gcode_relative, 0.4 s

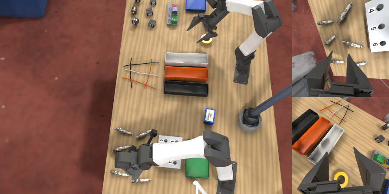R 326 -346 119, 56 40 -73, 75 -62 24, 75. L 444 297 98, 34 -25 -91, -85 32 -41, 45. Camera 255 815 1553, 13 -47 -87, -97 -24 -2

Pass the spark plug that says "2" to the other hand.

T2 G91 G1 X35.9 Y-12.0 Z-15.7 A10.3 B3.5 C-11.7 S45.0
